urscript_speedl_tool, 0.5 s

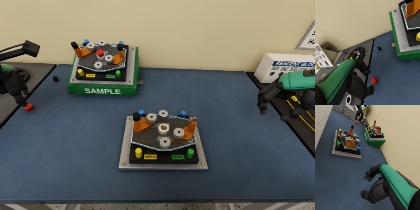R 320 272 278, -1 100 0, -82 -1 57, 33, tips 15 23 124, 23 71 125, 7 71 125, -10 40 66, -21 39 60. L -388 324 354, -2 100 2, 57 3 -82, 36, tips 15 -21 124, 24 -72 125, 6 -72 125, -10 -40 66, -22 -39 59. Base. Head -16 32. Camera 379, 4 69 73, 100 -6 0

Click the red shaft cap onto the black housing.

speedl(in_tool([0.000, 0.000, 0.000, 0.00, 0.00, 0.00]), a=5) # right
rq_move(167) # right
set_thumb([0.000, 0.000, 0.000]) # right
set_index([0.000, 0.000, 0.000]) # right
set_middle([0.000, 0.000, 0.000]) # right
set_ring([0.000, 0.000, 0.000]) # right
set_little([0.000, 0.000, 0.000]) # right
speedl(in_tool([-0.006, -0.007, 0.036, 0.00, 0.00, 0.00]), a=5) # left
rq_move(159) # left
set_thumb([0.000, 0.000, 0.000]) # left
set_index([0.000, 0.000, 0.000]) # left
set_middle([0.000, 0.000, 0.000]) # left
set_ring([0.000, 0.000, 0.000]) # left
set_little([0.000, 0.000, 0.000]) # left
set_base([0.000, 0.000, 0.000])
set_head([0.00, 0.00])
